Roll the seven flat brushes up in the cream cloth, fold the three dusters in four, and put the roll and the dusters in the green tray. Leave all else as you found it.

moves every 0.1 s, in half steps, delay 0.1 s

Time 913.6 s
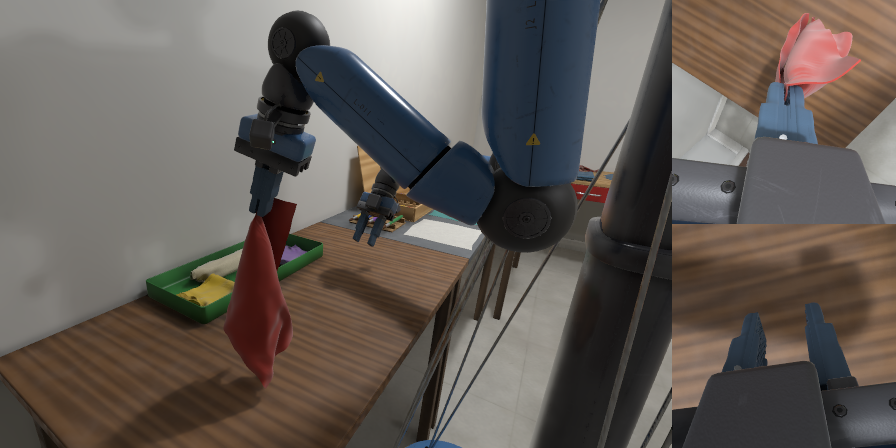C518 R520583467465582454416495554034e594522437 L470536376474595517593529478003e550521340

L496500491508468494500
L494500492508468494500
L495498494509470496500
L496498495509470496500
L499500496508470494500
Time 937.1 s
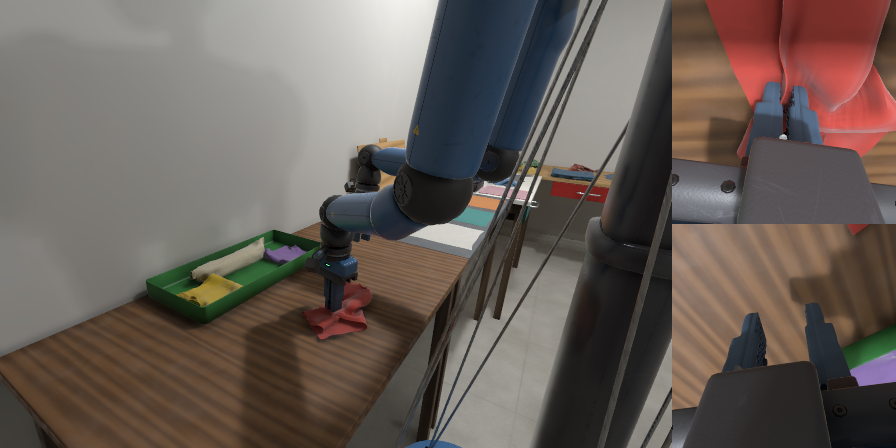C518 R519588485493599488427487433034e586521443 L501609428500600501572500430008e531521359

L502478493503496498500
L501474492503496498500
L501472492503496498500
L501472492
L501472492502498499500
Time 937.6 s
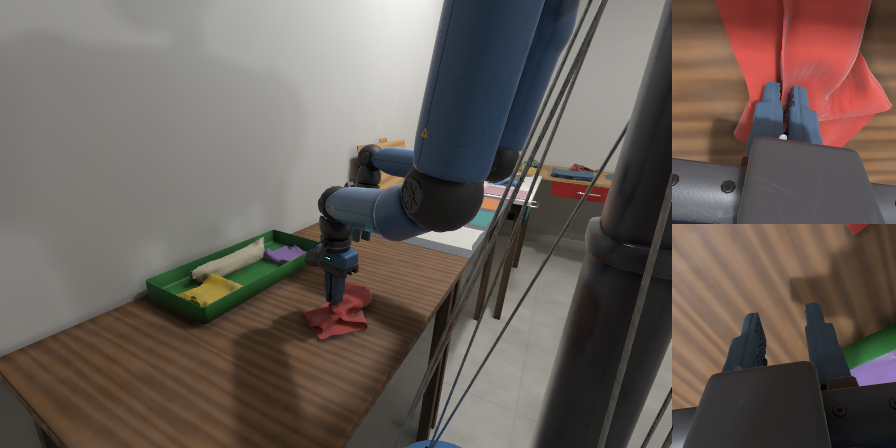C518 R519588485493599489427487433034e586521443 L501603426502600503574501432008e532521355

L501474492503496498500
L502478493
L501484494502498499500
L500490497502498499500
L500494500
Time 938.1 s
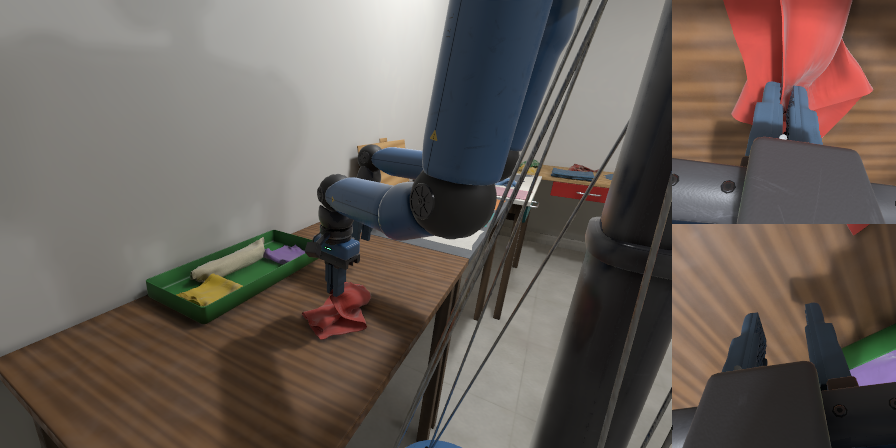C518 R519588485493599489427487433034e586521443 L502596424503600506575501434008e534522350

hold
hold
hold
R499502496502498499497
R497504490502494499500
R495508484502492499500
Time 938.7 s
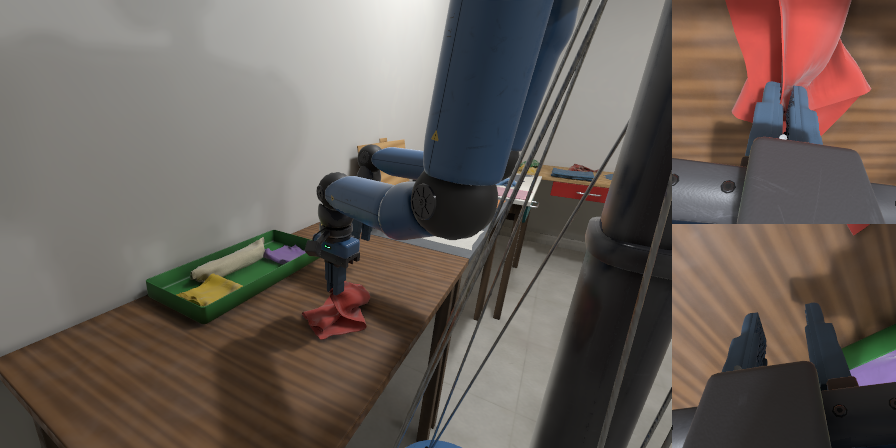C518 R519589484493599489427488432034e586521442 L502596424503600506576501435008e534522350

R493512478503492500500
R492514469503490500500
R491516464503490500500
R489520461503490500500
R487520460503488498500
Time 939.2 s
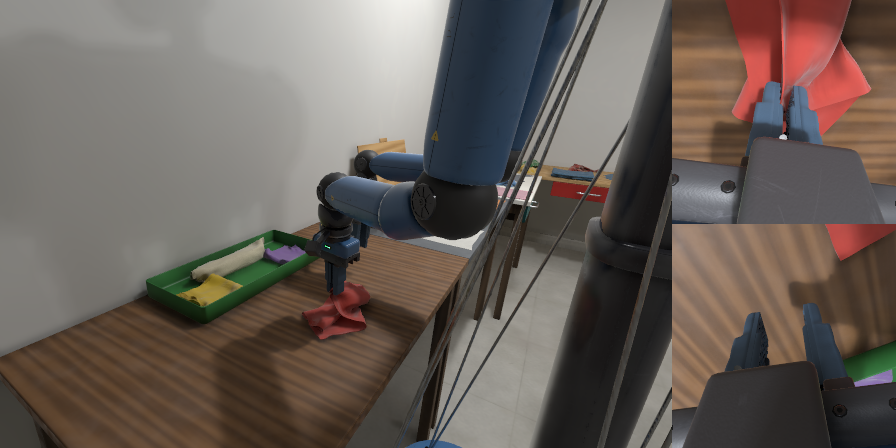C518 R517592476494599491434490426031e587521440 L502596424503600506576501435008e534522350

R487520460503488498500
R487520460503488500500
R489520461503488500500
R490518463503490500497
R490514467503490500500
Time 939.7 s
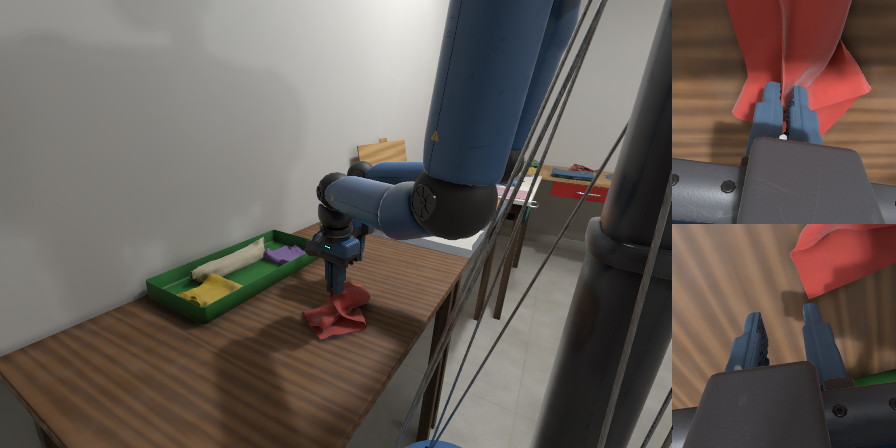C518 R514598466497600494442493419031e587521439 L502596424503600506576501435008e534522350

R492512473502490499500
R494508482502492499500
R494506489502494499500
hold
hold
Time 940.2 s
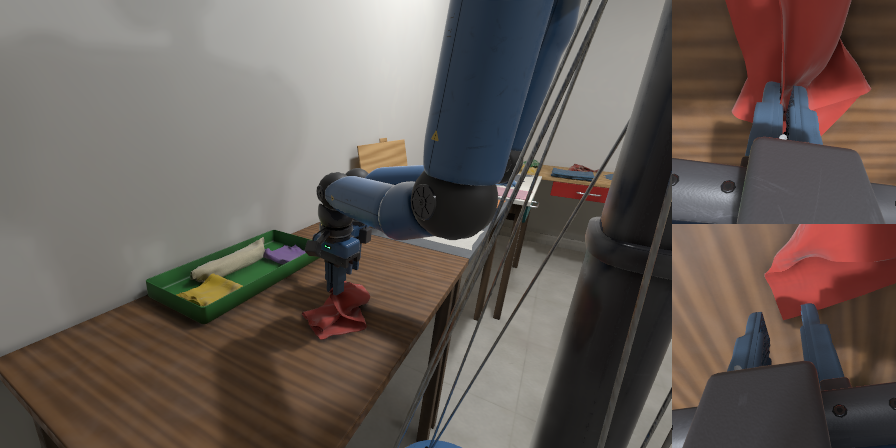C518 R511601460498600496448495414028e586521439 L502596424503600506576501435008e534522350

hold
hold
R502504499
R502512499501498502500
R501518502
R501524502502498499500
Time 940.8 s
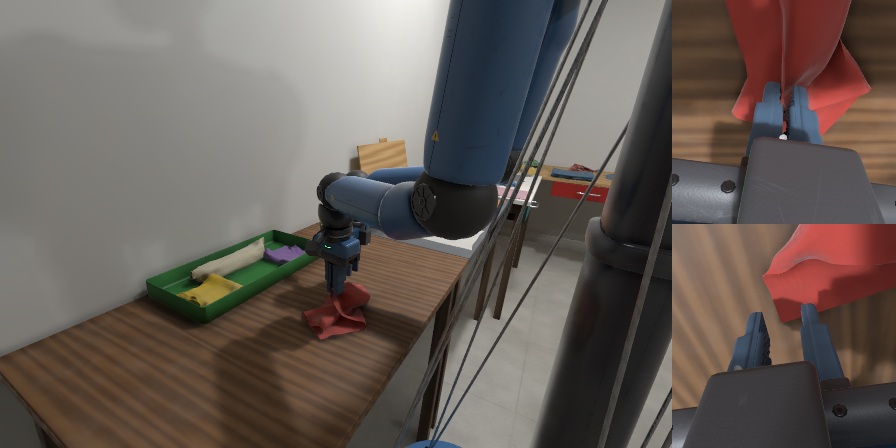C518 R511602460498600496449495414028e586521439 L502596424503600506576501435008e534522350

R501526502502496499500
R501526502
R501518502500498500500
R500512500
hold
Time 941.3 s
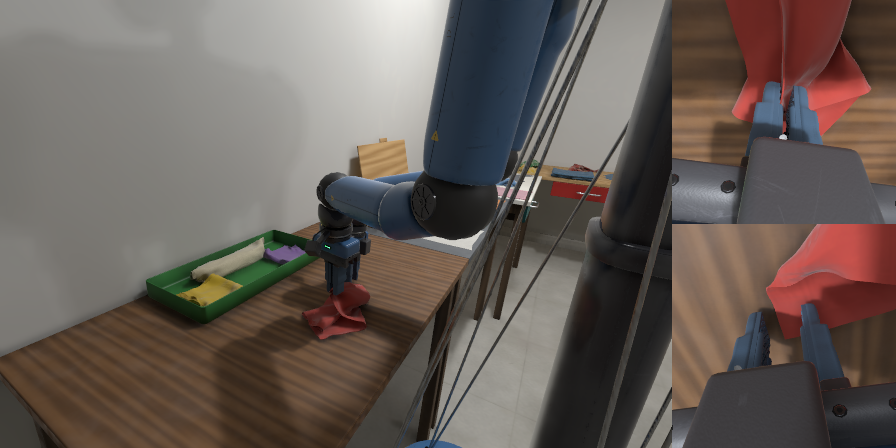C518 R512609460498600497452496413028e583521440 L502596424503600506576501435008e534522350

R502502499
hold
hold
R500500500
R500504500
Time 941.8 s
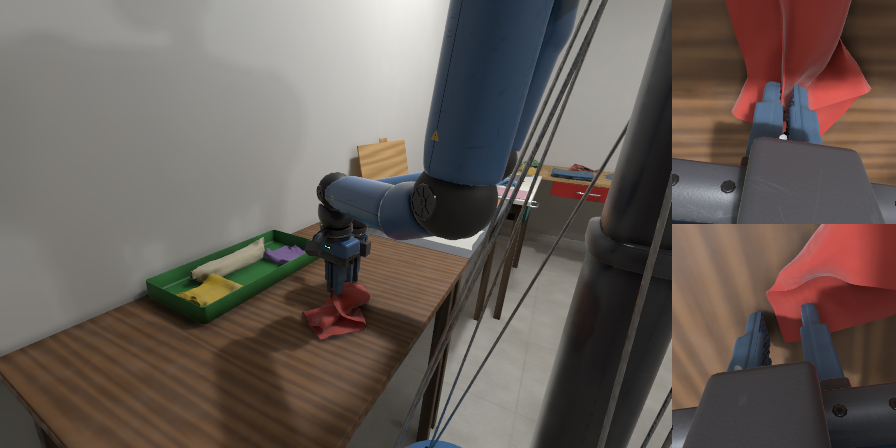C518 R512610460498600497452496413028e584521440 L502596424503600506576501435008e534522350

R500508500
R500510500
R500510500
hold
R500508500500500500495
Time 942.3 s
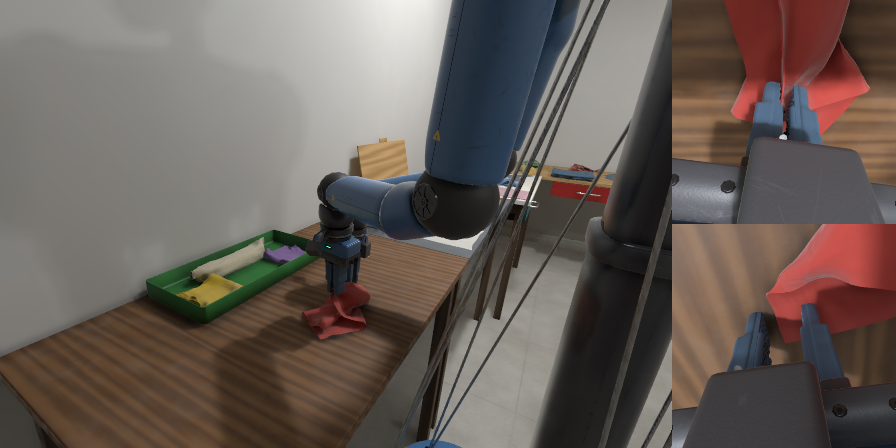C518 R512610460498600497452496413028e583521440 L502596424503600506576501435008e534521350

R499508498
R498508497500500500489
R498508497
R499506496502500499493
R498506494
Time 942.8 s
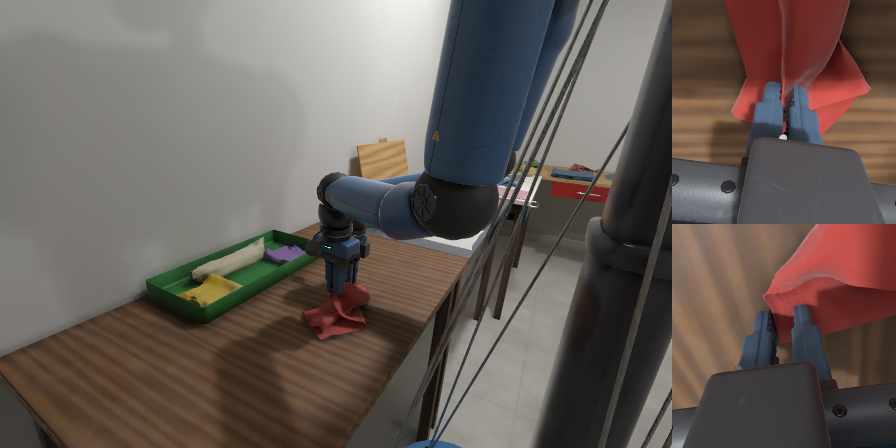C518 R511610460498600497452496413012e583521440 L502596424503600506576501435008e534522350

R498506494499500498496
R498506494
R498508494 L499500498
R498506494
R498506494
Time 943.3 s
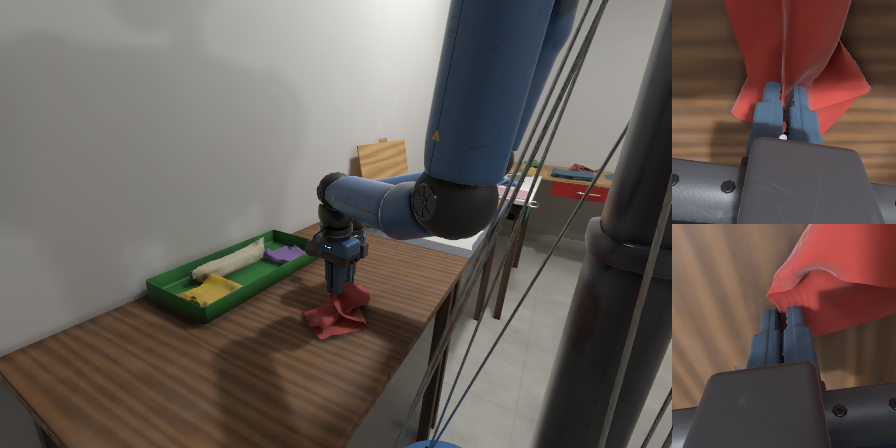C518 R510610459499600497452497413006e582521440 L502596424503600506576501435008e534522350

hold
R500506497500500500495
hold
hold
hold
hold
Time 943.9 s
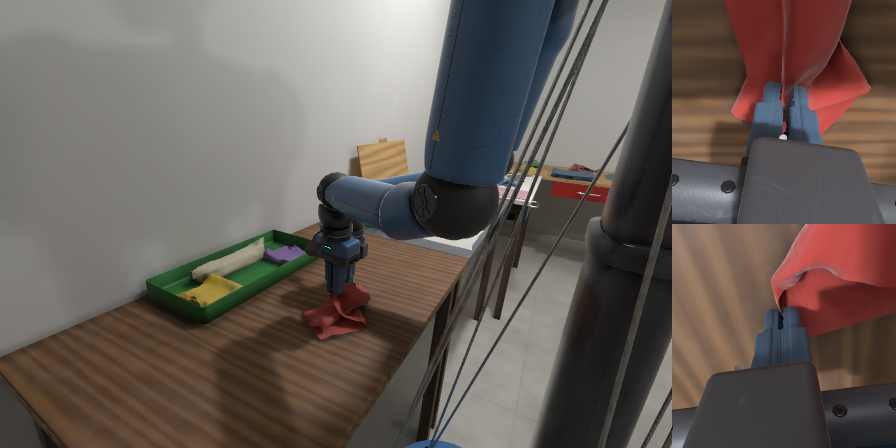C518 R510610458498600497452497413002e582521440 L502596424503600506576501435008e534522350

hold
R500502500
R502504499499498498500
hold
hold
R503500498500506500500
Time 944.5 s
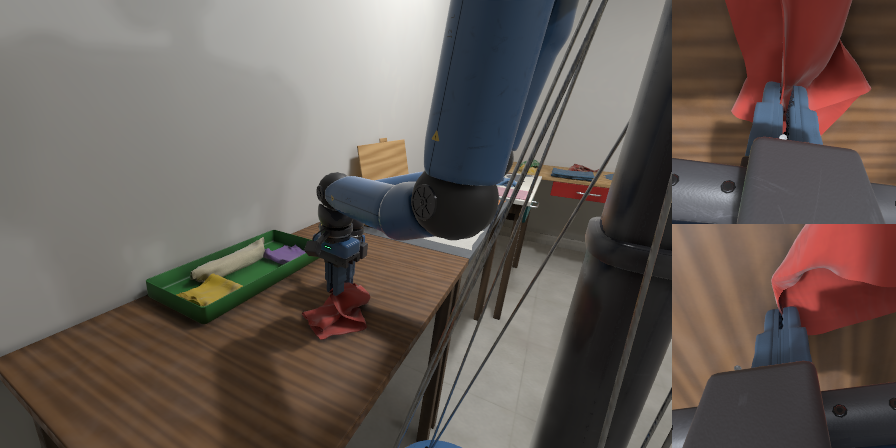C518 R510610458499600497452497412002e581521440 L502596424503600506576501435008e534522350

R503496498500512500500
R504488499498514501500
R506482498497518500500
R508478497499520498500
R509474498500522500500
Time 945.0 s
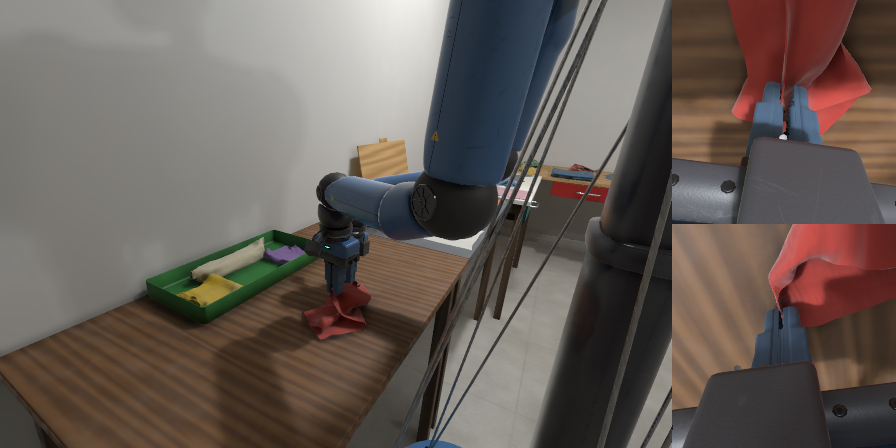C518 R511607458498600496441496419002e584521439 L502596424503600506576501435008e534522350

R509474498500522500500
R509474498499522498500
R508476497499520498500
R506480498498518501500
R504486499498516501500
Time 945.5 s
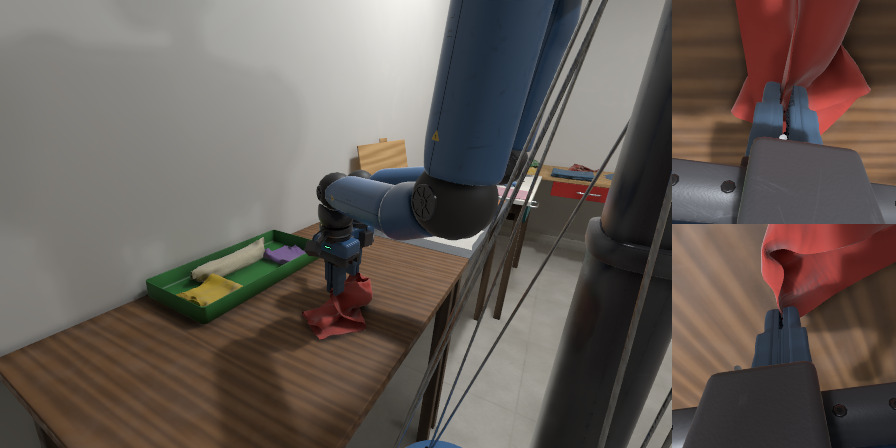C518 R513600457497600496425495434002e589522438 L502596424503600506576501435008e534522350

R503492500499514498500
R502496499499508498500
hold
hold
hold
R500494500500510500500 L499496498
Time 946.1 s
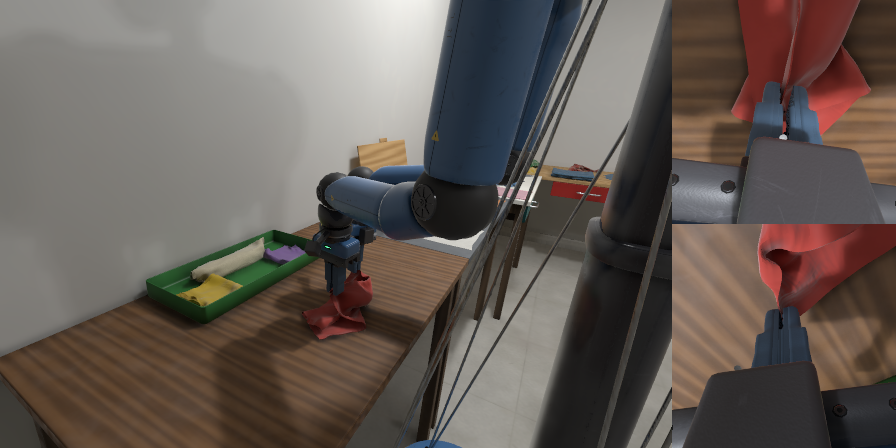C518 R514599457498600495421495439002e590522438 L502596424503600506576501435008e534522350

R500488500500522500500 L498492497500498500500
R500482497500528500500 L494486495
R500474497501530502500 L492480493500498503500
R502468499500532500500 L490474493500496503500
R503464498500536500500 L488470491
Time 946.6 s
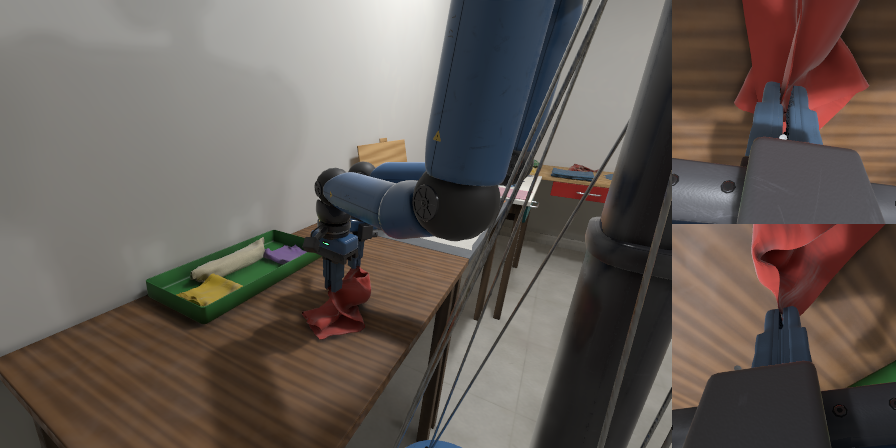C518 R514595457496600496411495455002e592522437 L500593423503600506577502436008e535522349

R502462496500536500500 L487468490501498502500
R500460497500536500500 L484468489500496503500
R500460497500536500500 L486468491500496503500
R500462497500534500500 L487468492
R497464500501530502500 L484468492500496503500
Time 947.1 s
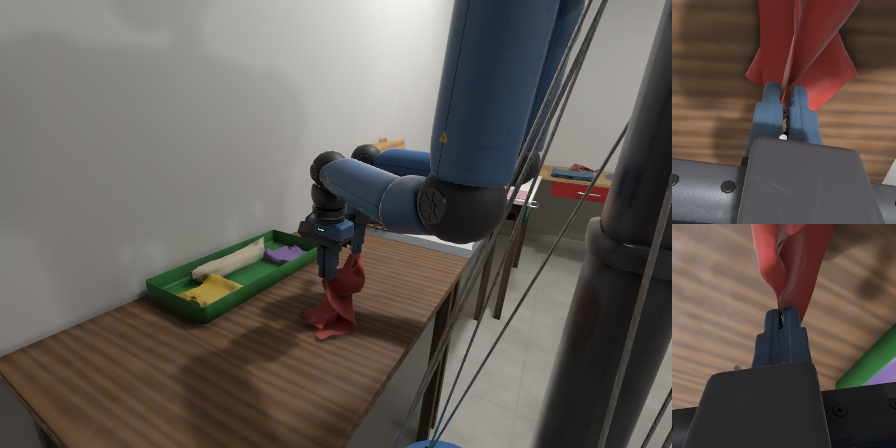C518 R514583456494600498401494491002e595522436 L496583420500600506579504439008e536522347

R494466499500528503500 L482466493501496504500
R493466500500528503500 L481466494501496504500
R491464502502528503500 L479464496501496504500
R488462501502526503500 L476462495501494504500
R487462502502526503500 L476462495501494504500
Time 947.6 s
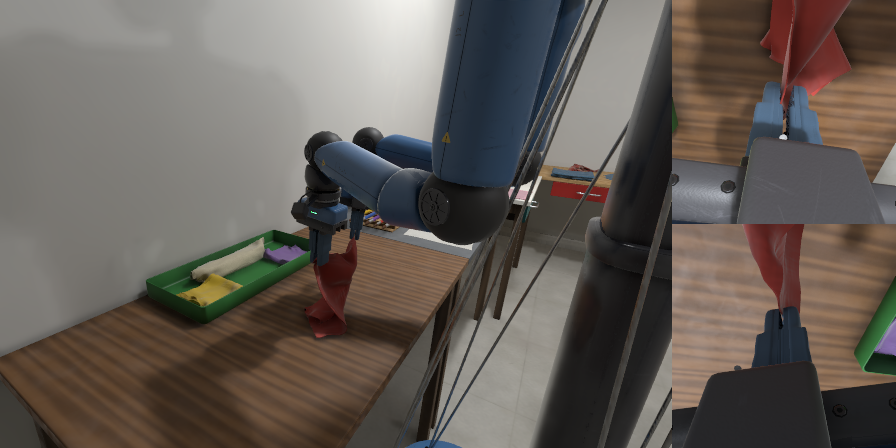C518 R513574456492600501402492516002e595522436 L492575419497600507581507441008e536522347

R488464504502526503500 L478462497501496504500
R488464504501524502500 L478462497501496504500
R488464504500522503500 L477464500501496504500
R488464504502522503500 L480464500501496504500
R488464504504516505500 L483464500502496506500
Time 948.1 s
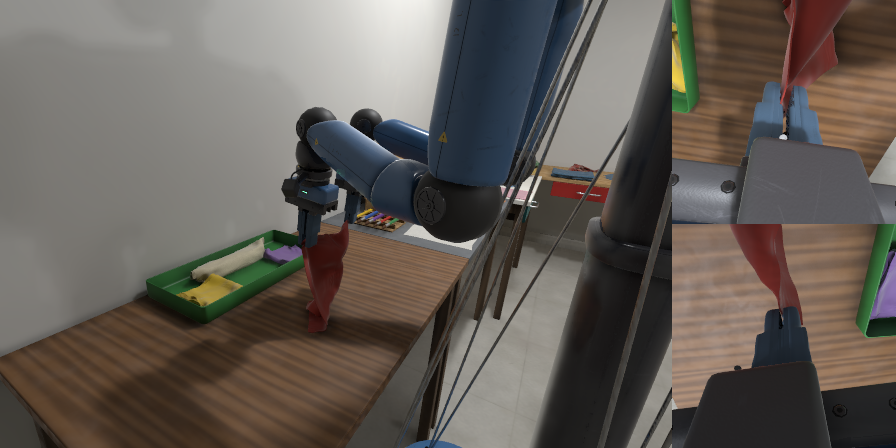C518 R509563457489599505409488540002e591522437 L485563418492599508583511446008e534522349

R488464504502508506500 L483464500502498506500
R486462505502506506500 L481464502502500506500
R486462505504508505500 L480462503503500508500
R485462506505506506500 L481460502503500508500
R485462506505506506500 L484462502502500506500
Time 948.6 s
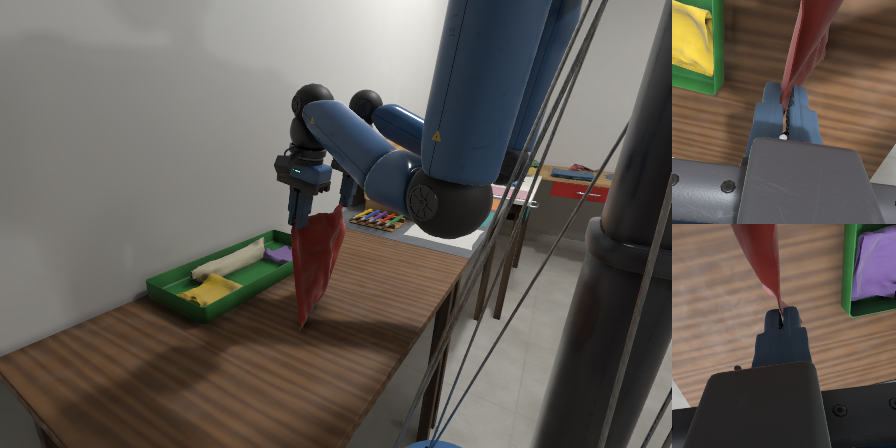C518 R505553459485598509414482548002e588521438 L479553418486598511583518447008e532521351

R486462505502506506500 L485464504502500506500
R488466507502506506500 L485466504502500506500
R489472506504506505500 L485470504504500505500
R491476504502504503500 L488476501504500505500
R492482503502504503500 L493482500501500504500
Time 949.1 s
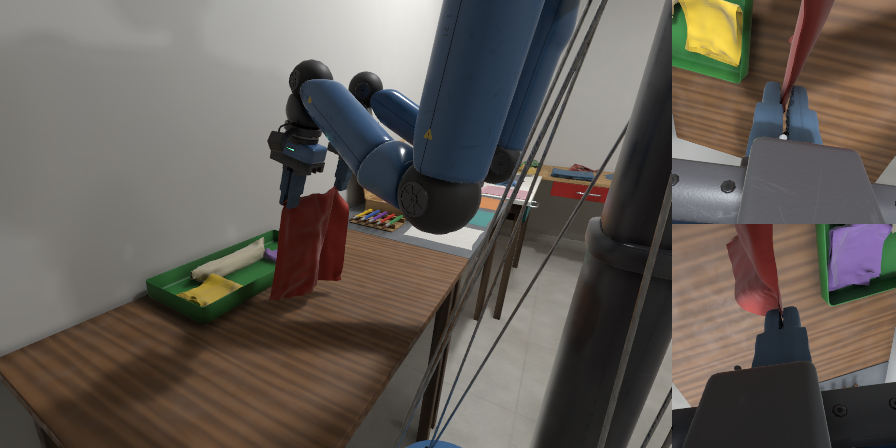C518 R502544460480597513418476551002e584521438 L475544419481597513582523448008e530521354

R494488502502504503500 L496488501501500504500
hold
L500498500
hold
hold
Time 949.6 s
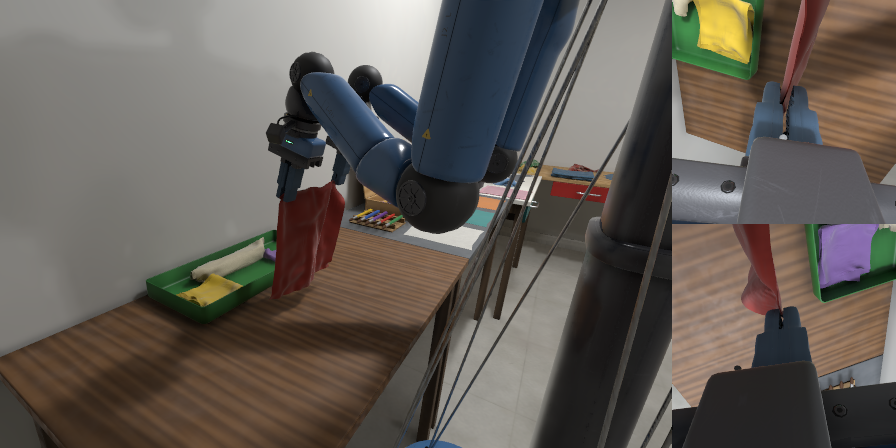C518 R501542461479597514419474553002e583521438 L474542419478597514581526448008e530521354

hold
hold
hold
hold
hold
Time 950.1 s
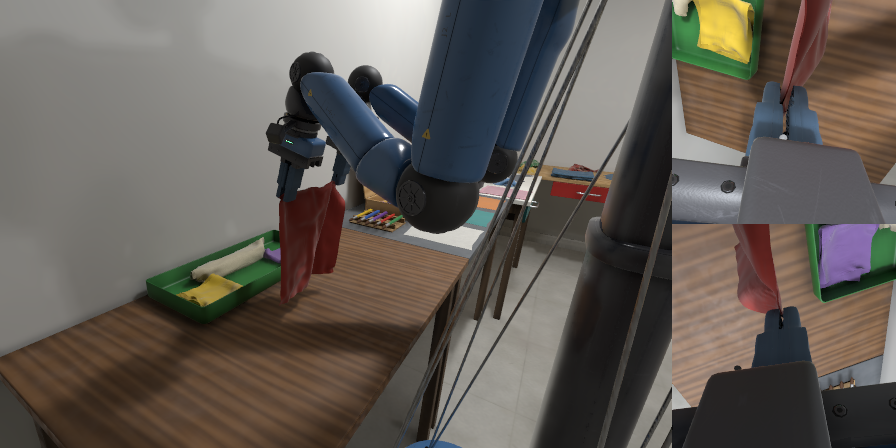C518 R501542461479597514419475553002e583521438 L474542419478597514581526448008e530521354

hold
hold
hold
hold
hold
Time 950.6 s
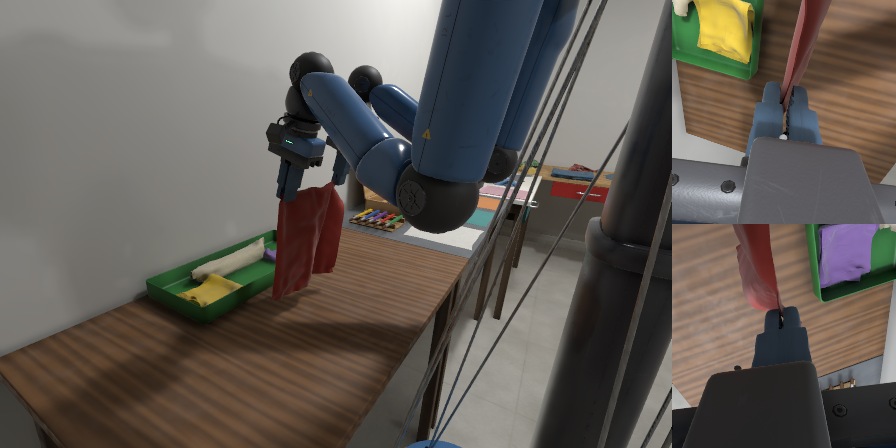C518 R501542461479597514419475553002e583521438 L474542419478597514581526448008e530521354

hold
hold
hold
hold
hold
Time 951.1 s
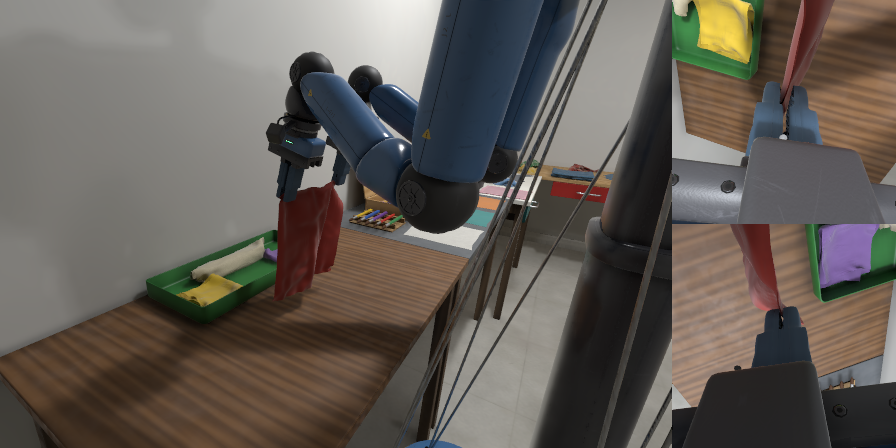C518 R501542461479597514419475553002e583521438 L474542419478597514581526448008e530521354

hold
hold
hold
hold
hold
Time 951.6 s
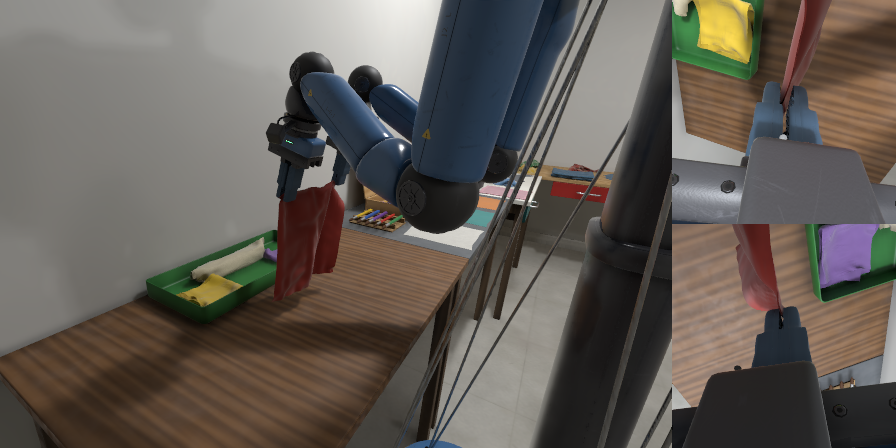C518 R501542461479597514419475553002e583521438 L474542419478597514581526448008e530521354

hold
hold
hold
hold
hold
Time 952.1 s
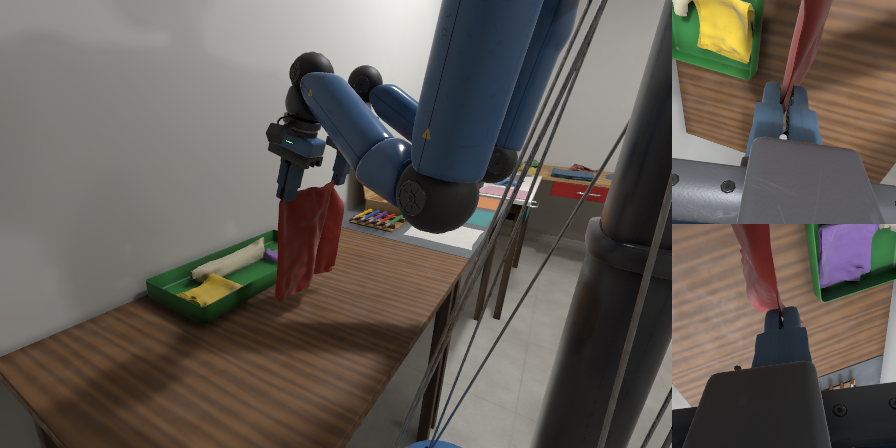C518 R501542461479597514419475553002e583521438 L474542419478597514581526448008e530521354

hold
hold
hold
hold
hold
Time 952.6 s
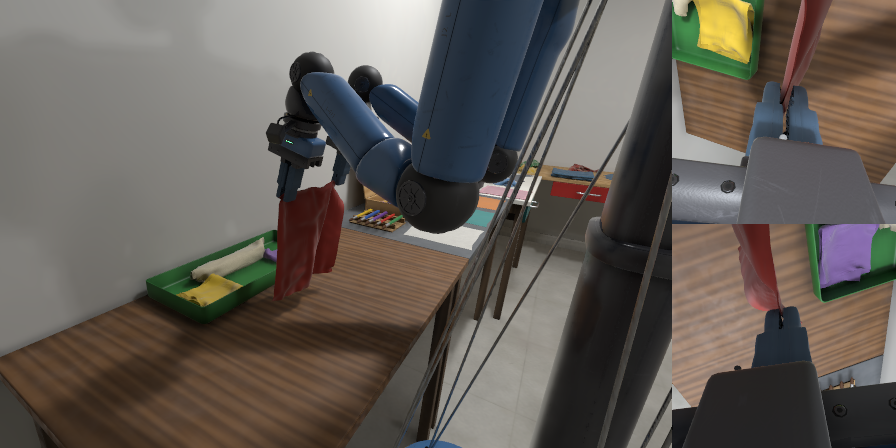C518 R501542461479597514419475553002e583521438 L474542419478597514581526448008e530521354

hold
hold
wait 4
R495500504 L494502502
R492502509 L486506505
R485506514 L482508509499500498500
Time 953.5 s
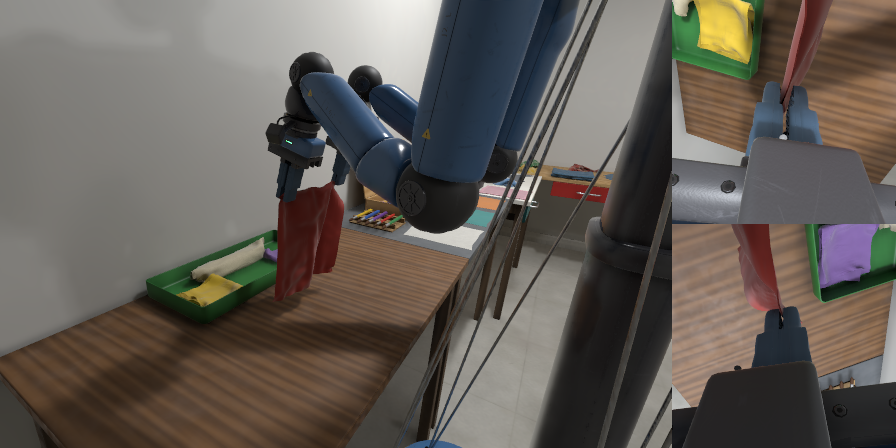C518 R500542461479597514419475553002e582521439 L473542420478597514581526448008e529521355

R481508514498498501500 L478512511
R482508513 L480514510499500498500
R488510511499500498500 L485514506
R501514502 L499516498499500498500
R514518492499500498500 L513520490498500497500
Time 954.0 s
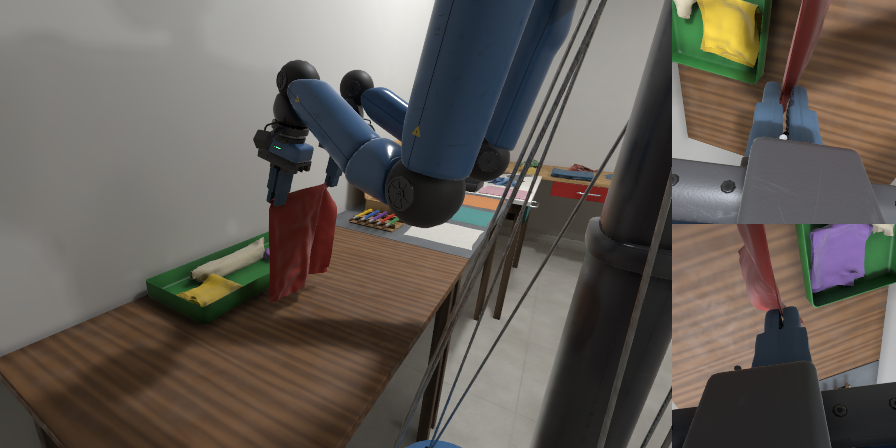C518 R496544465479597513418476552002e579520440 L469545422479597513582524448008e527520357

R524522485498500497500 L524522485498500497500
R528522481496500495500 L528520481498500497500
R530518480496500495500 L530518480496500495500
R533516480496500495500 L533518480498500494500
R534516479496500495500 L536516478497500492500
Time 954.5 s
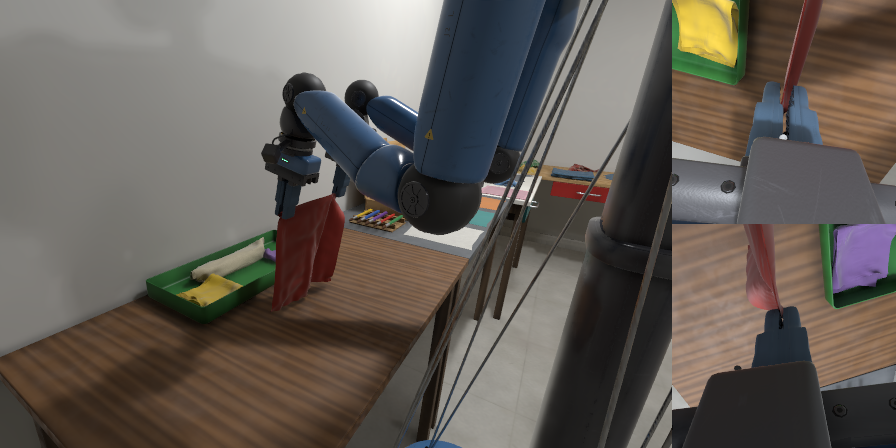C518 R502550461483598511417480553002e585521438 L475551418483598511583520447008e531521353

R538516477495500494500 L536514478495502494500
R538516477495500494500 L538516477496502495500
R538518477497500492500 L536518475496500495500
R538520477497500492500 L535520477495500494500
R533520478496502495500 L536522478495500494500
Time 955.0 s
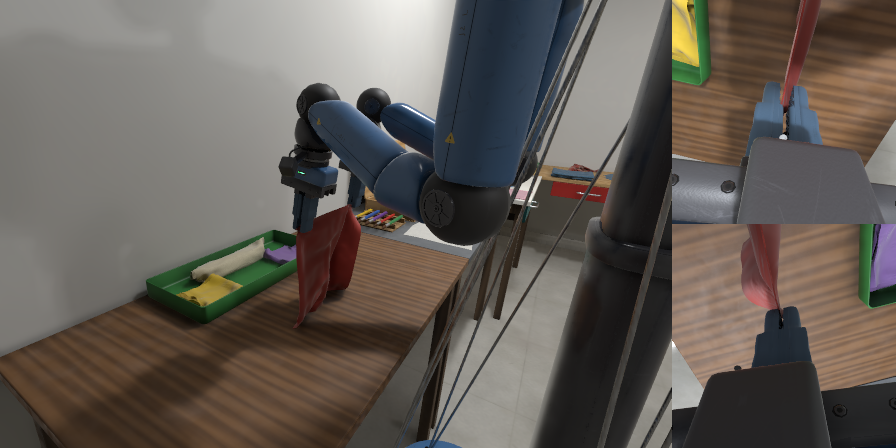C518 R512555454488599507416486553002e594522436 L484556412488599508583514446008e536522346

R530522480496502495500 L533522480498500494500
R530524483496500495500 L528522481498500494500
R528524484496500495500 L527524482496500495500
R527524482495500494500 L527524482496500495500
R527524482495500494500 L527526482495500494500
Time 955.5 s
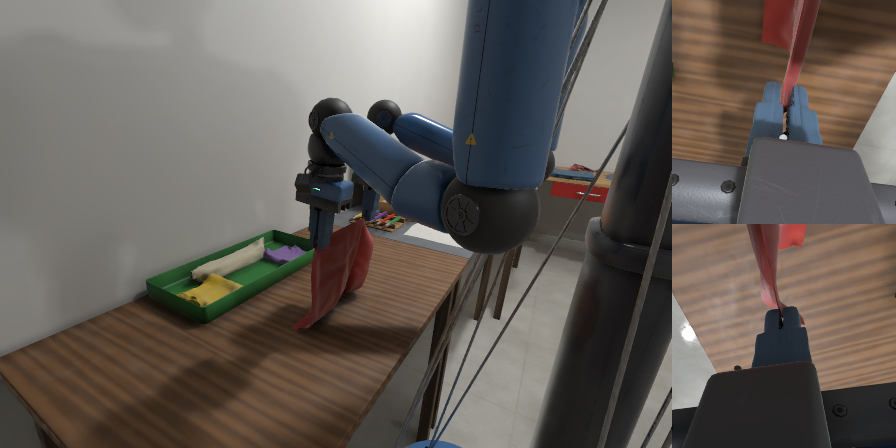C518 R521562448494600504416493554002e603521435 L494563406494600504584507446008e541521338

R525526484496500495500 L525526484495500494500
R524526485498500494500 L524524485496500495500
R524526485498500494500 L524526485498500494500
R526526485496500495500 L524526485498500494500
R524526485496500495500 L524526485496500495500
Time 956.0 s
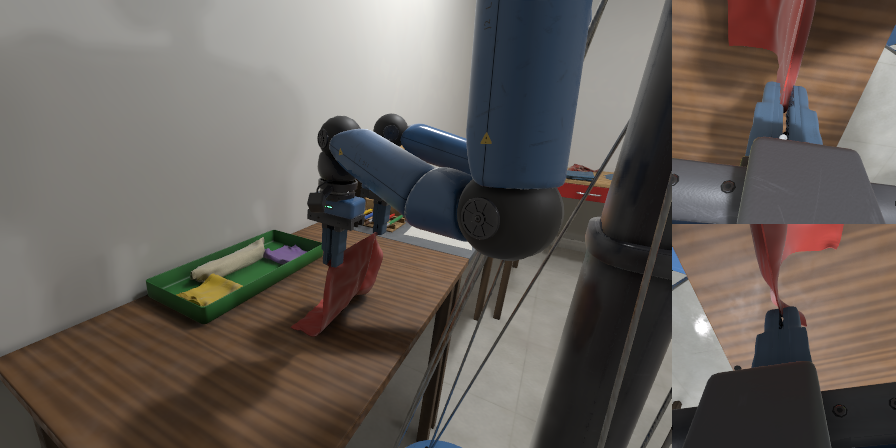C518 R528569444499600501416499554002e608521435 L501570401500600501584501446008e544521334

R522524486496500495500 L522524486496500495500
R522522486496500495500 L522522486496500495500
R522522486496500495500 L522522486496500495500
R520524487496500495500 L520524487498500497500
R520522487496500495500 L520522487499500496500
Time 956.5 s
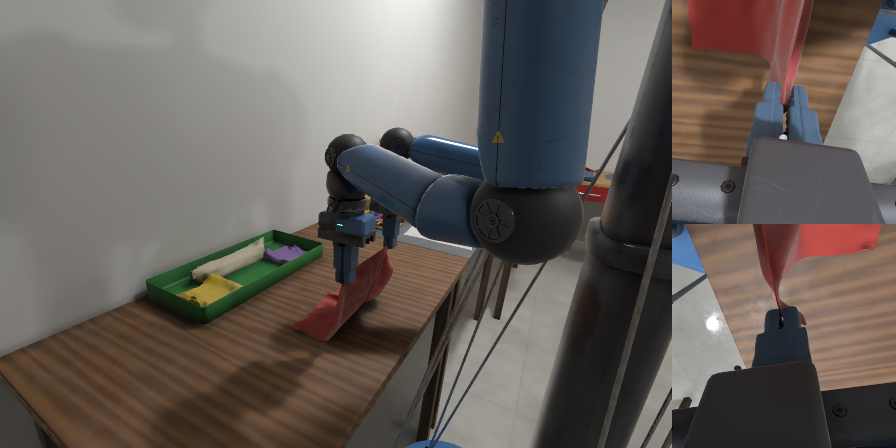C518 R534576440503600497416504554002e612520435 L507577397504600497584495446008e546520330

R519520488498500497500 L520520487498500494500
R516516491498500497500 L514516489
R511510494498500497500 L510510493498500497500
R505504496
hold
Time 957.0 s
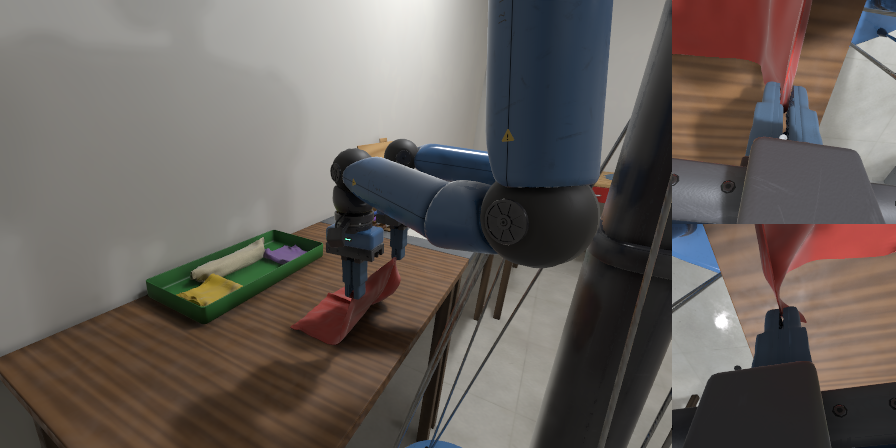C518 R538580438506600495416508554002e614520435 L511581395508600495584491446008e546519328

L500500500
hold
L500500500
R495500504500500497500 L495502504
R486504508498500494500 L488504507498500497500
R477506512495500494500 L478506511496500495500
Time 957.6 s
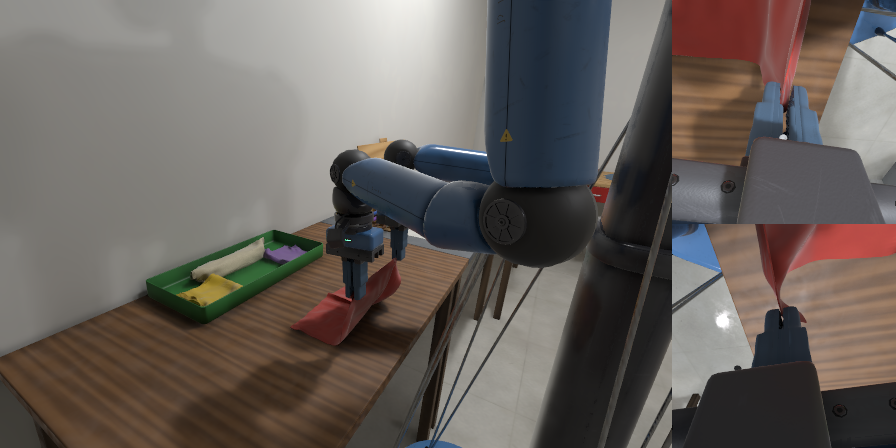C518 R538580438508600495416509553002e612520435 L510582395508600495584491446008e546520330

R469508516495502494500 L472508516496500495500
R465510516498502494500 L470510517496502495500
R466512515498500494500 L472512516496502495500
R471512514497500492500 L474512515496500495500
R474514512495500494500 L477514512495500494500
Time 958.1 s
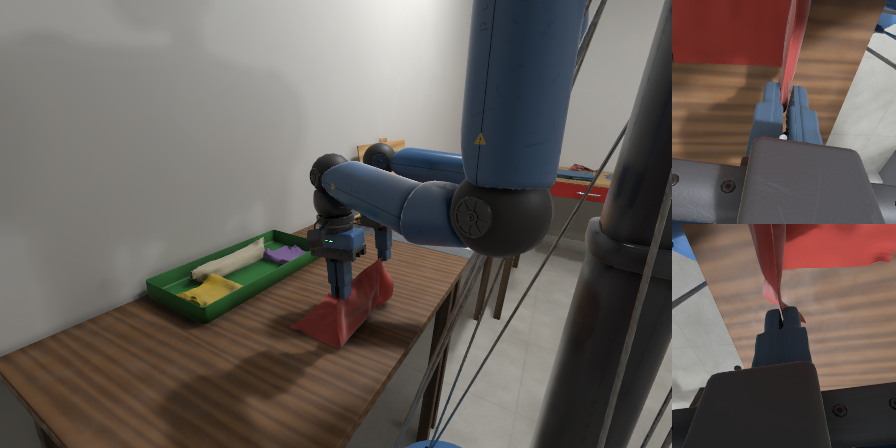C518 R529583442514599491417516553002e599522436 L503585399513599491583484446008e540521340

R474516512495500494500 L478516511494500492500
R474518512494500492500 L478516511495500494500
R476520511494500492500 L478518511497500492500
R478520511497500492500 L478520511496500491500
R478520511496500491500 L481520512494500492500
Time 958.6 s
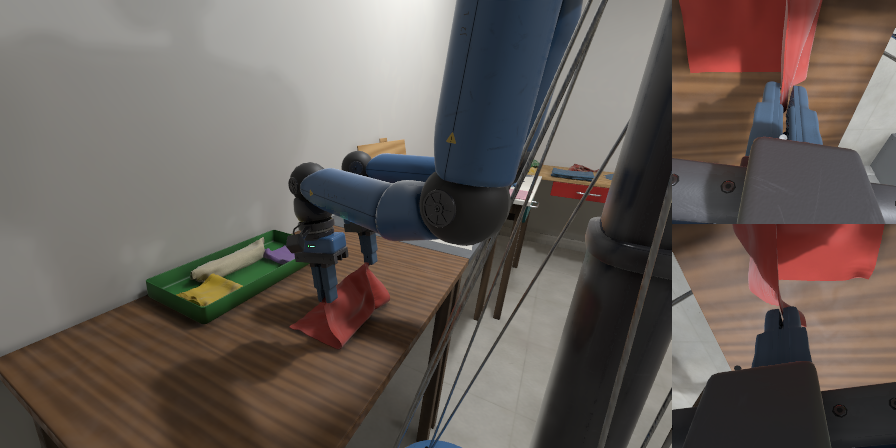C518 R523588445520597487418524553002e589521437 L497589402520597488582477447008e535522347

R479520508493500490500 L484520509494500492500
R480522507493500490500 L485522506493500490500
R483524508496500491500 L485522506493500490500
R485522506494500489500 L488522507494500489500
R486522505493500490500 L489522506494500489500
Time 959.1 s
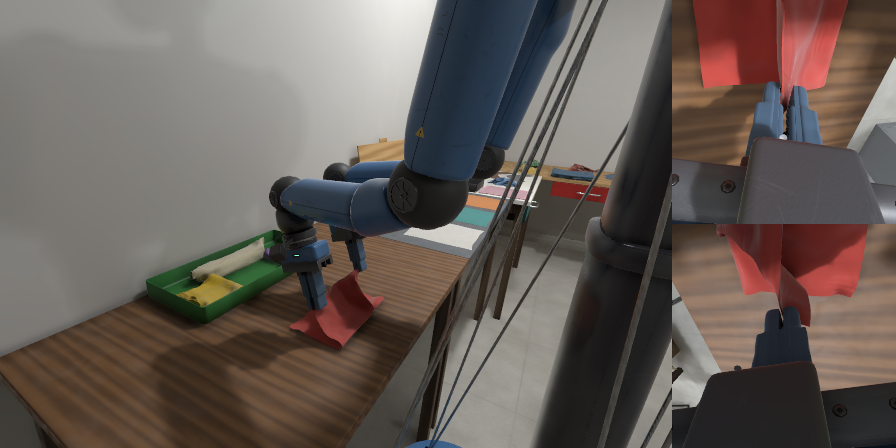C518 R517594448529594482421534551002e576520441 L493595405528594481579466449008e527520357

R486522505494500492500 L489522506494500492500
R488522504494500492500 L489522506495500494500
R491522504496500491500 L491522504495500494500
R491522504497500492500 L492520503497500492500
R492520503495500494500 L492518503497500492500
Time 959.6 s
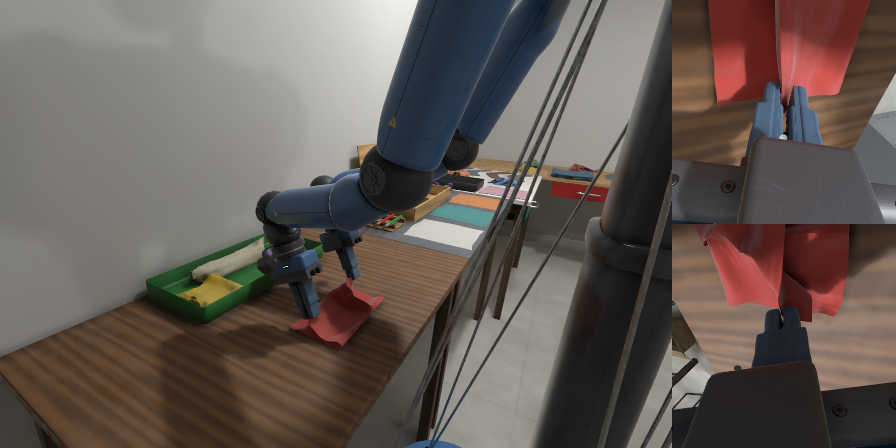C518 R514601449538590476425544549002e563515444 L490602406536590476576457451008e518518366

R495518504495500494500 L495516504495500494500
R495516504496500495500 L495516504496500495500
R497512502498500497500 L497514502496500495500
R498510501499500496500 L498510501498500497500
R498508501499500496500 L498506501498500497500
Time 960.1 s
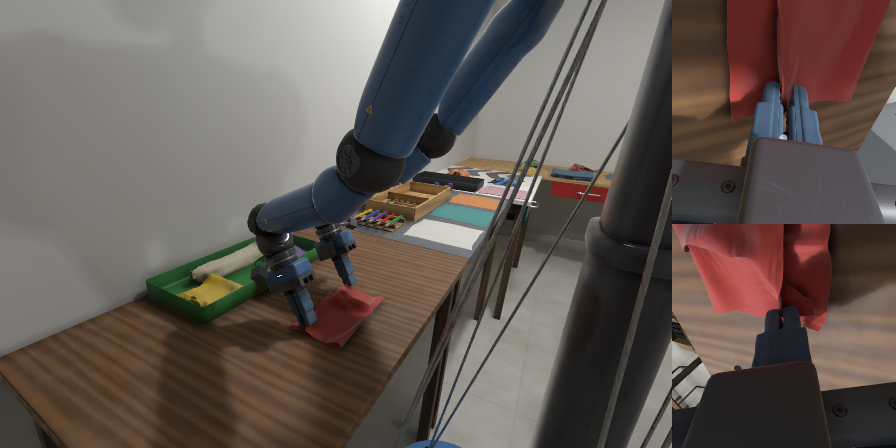C518 R512606450542586473427550547002e549509449 L488607407542586473573450453008e509513374

R497502500499500498500
L500500500
hold
hold
hold
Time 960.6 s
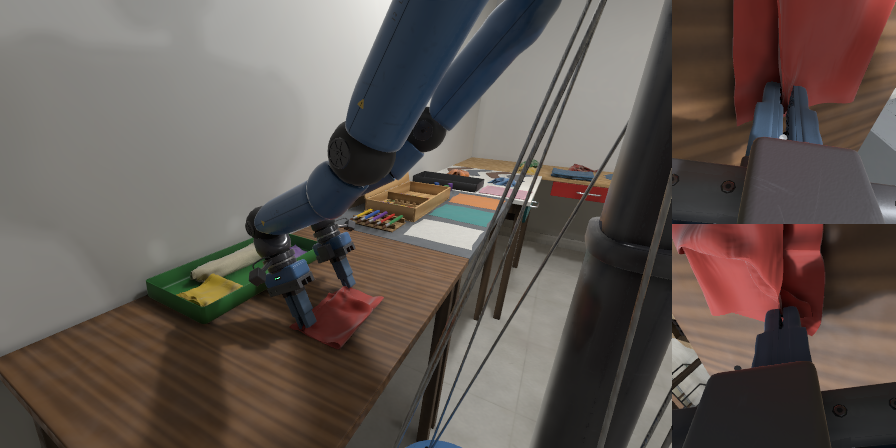C518 R512607450544586472428552546002e547507449 L488607407543586472572449454008e508512376

hold
R502502503 L498500501501500502500
R503502508 L497502502
R503502510500500503500 L496502501501500502500
R502502509501500504510 L494500502501500502507
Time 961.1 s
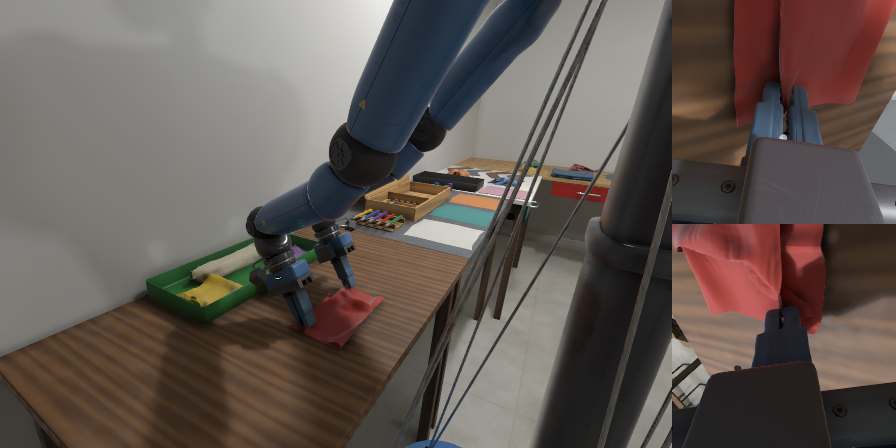C518 R512607451544586472428552546002e547507450 L488608407543586472573449454008e508512375

R504500505502500503508 L495498504501500502500
R500498503501500502514 L495496504502500503514
R500498500501500502500 L497496502
R498498501 L497496502501500502500
R498500501501500502500 L497498502502500503500
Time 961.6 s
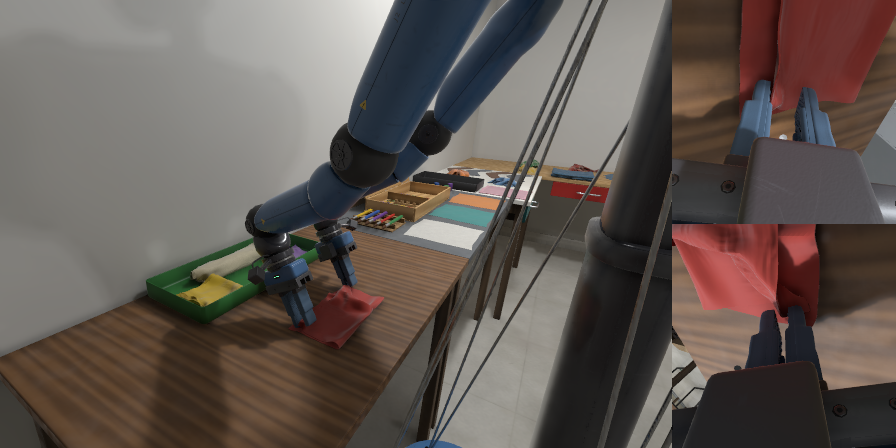C518 R513607452541587473427549547009e551509449 L486607408541587474574451453022e509512375

R494498502504500505500 L496500501502500503500
R495500504506500508500 L494500502505500506500
R494500505507500510500 L490500507506500511500
R491500504507500512500 L489502508507500512500
R489500506508500514500 L486502508510500513500
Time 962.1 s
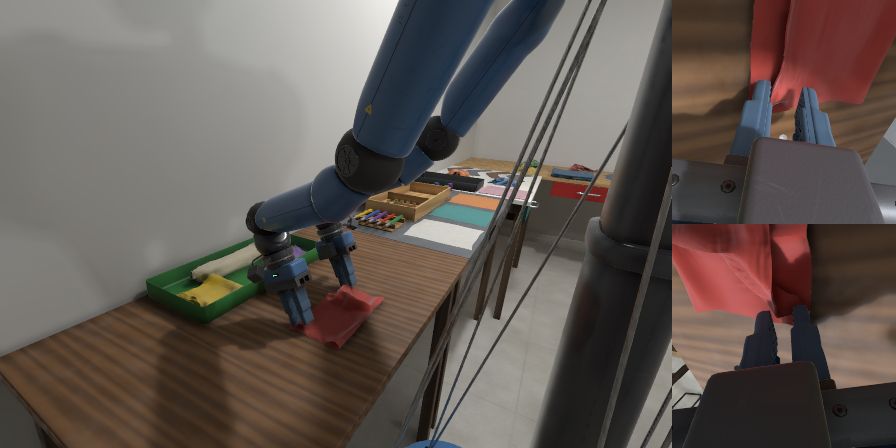C518 R511607453536590477424543549016e555512448 L485607409536590477576457451022e511514372

R489502508508500514500 L486502508510500513500
R489500508508500514500 L486500511508500514500
R488500507508500511500 L486498511508500514500
R488498507508500511500 L484498509507500512500
R490498507507500512500 L488498507508500511500
